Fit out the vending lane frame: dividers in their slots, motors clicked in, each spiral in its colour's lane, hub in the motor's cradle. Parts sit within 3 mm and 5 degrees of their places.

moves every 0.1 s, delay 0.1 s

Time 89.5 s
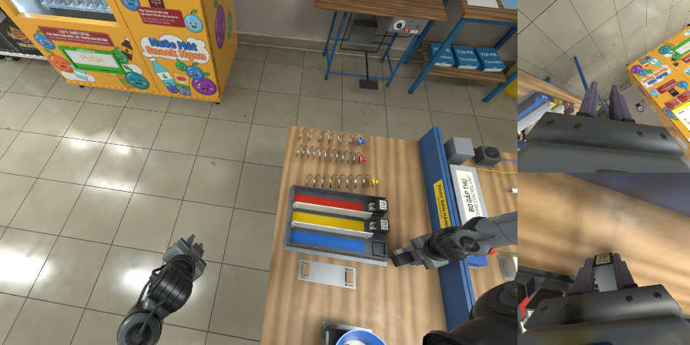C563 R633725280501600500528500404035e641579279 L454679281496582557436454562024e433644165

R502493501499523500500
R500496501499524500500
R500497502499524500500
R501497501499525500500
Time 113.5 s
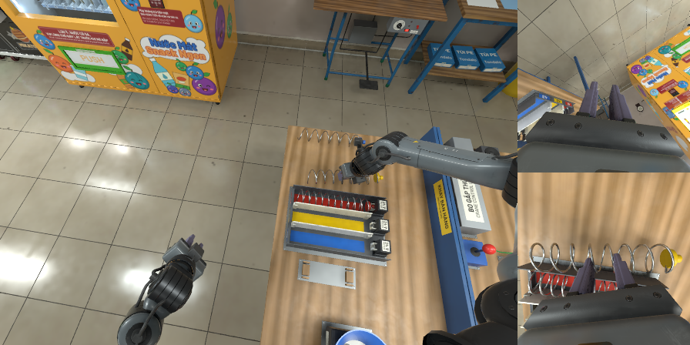C563 R582710350500597524598495518036e625596292 L454680281496582557436454562024e433644164

R485474458500504500500
R482486447500505500500
R481495444500505500500
R481503445500504500500
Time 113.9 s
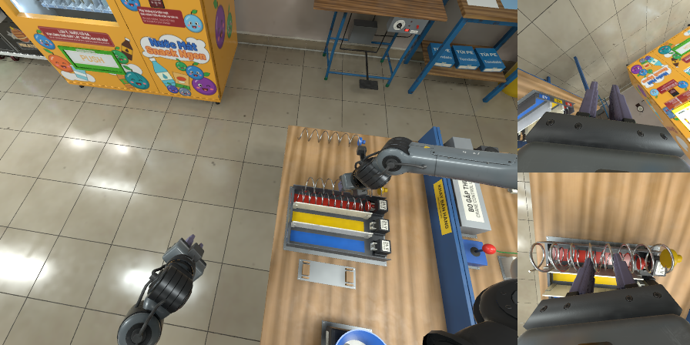C563 R577697334502597525599495512036e632587289 L454680281496582557436454562024e433644165

R482510448499504500500
R486522461499504500500e493518500
R492530477500503500500e490520501
R496525490e493516499
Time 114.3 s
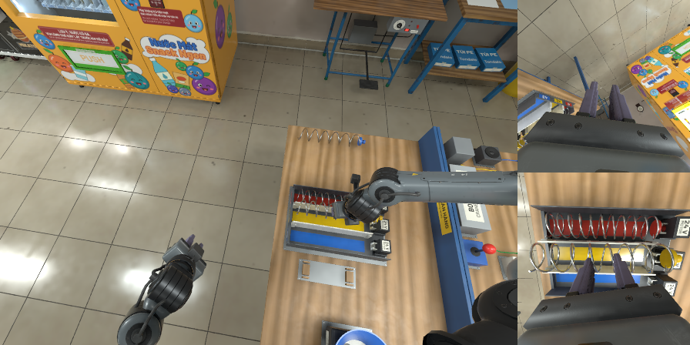C563 R570702312503597524600495506036e632592288 L454679281496582557436454562024e433644165

R500516497
R501507500
hold
hold
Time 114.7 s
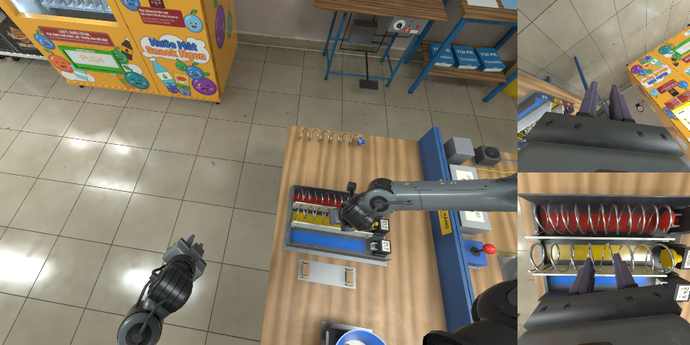C563 R569710310503597524600495504036e630596287 L454679281496582557436454562024e433644165

R501503501
R502506501500501499500
R502508500
R501508499
R501510499
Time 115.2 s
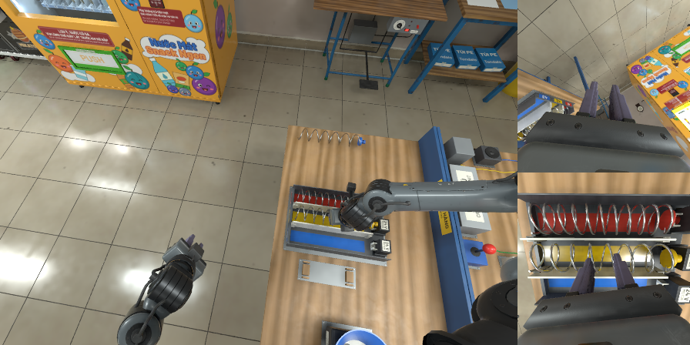C563 R569712310504597524600495504036e629598287 L454679281496582557436454562024e433644165

R501511500
R500509500
R500506500
R500503500
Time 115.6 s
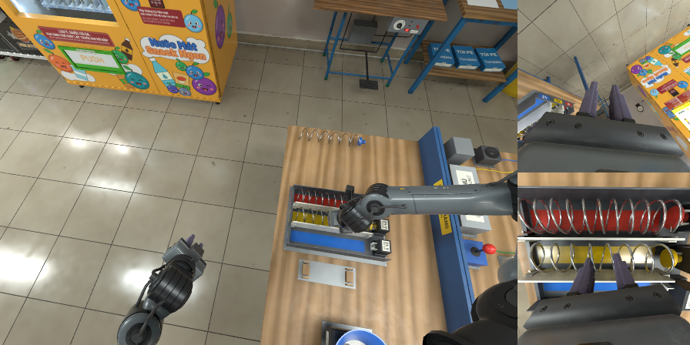C563 R570717310504597524600495504036e628600287 L454679281496582557436454562024e433644165

hold
hold
R500501500500500500512
R500500500
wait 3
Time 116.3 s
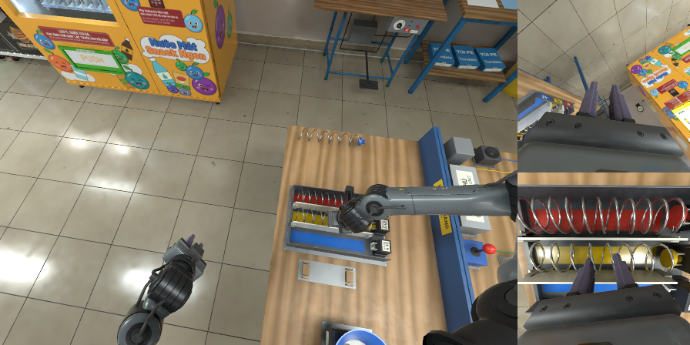C563 R570718310504597524600495504036e628601287 L454679281496582557436454562024e433644165

hold
hold
hold
R500484499
R500468498
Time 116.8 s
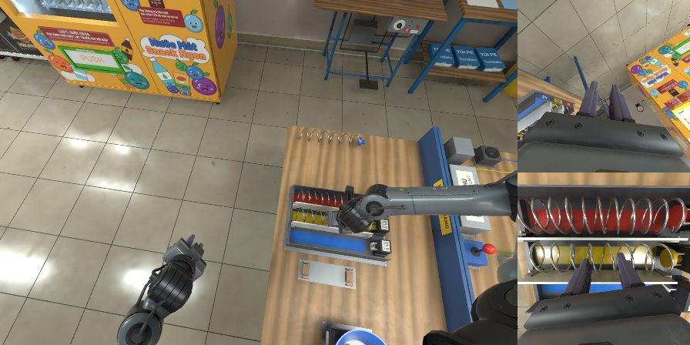C563 R570718310504597524600495504048e628601287 L454679281496582557436454562024e433644165

R500465500
R500471500
R500484500
R500495500
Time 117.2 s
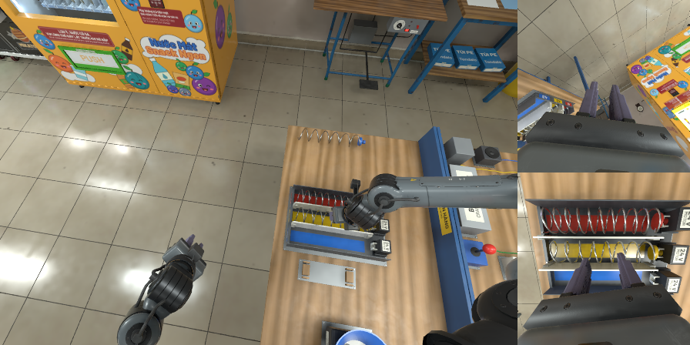C563 R570703309504597524600495504048e631593287 L454679281496582557436454562024e433644164

hold
hold
B500500501
B500500509
R500500500 B500500524
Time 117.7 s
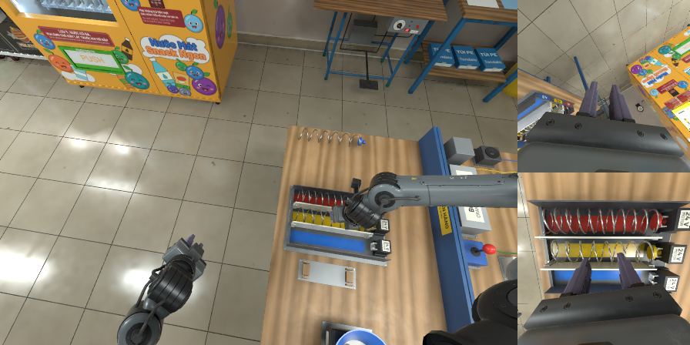C563 R569703309504597524600495504048e631592287 L454679281496582557436454562024e433644164

B500500540
B500500553
B500500562
B500500567
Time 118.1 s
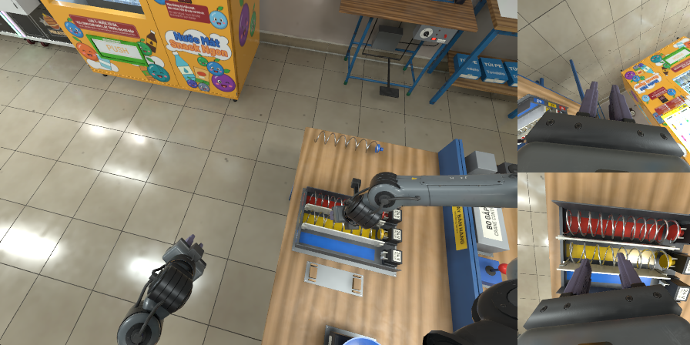C563 R568705316503597524600495506048e630594295 L453682285494582557435454560024e435646167

B500500567
B500500561
B499500551
B499500538
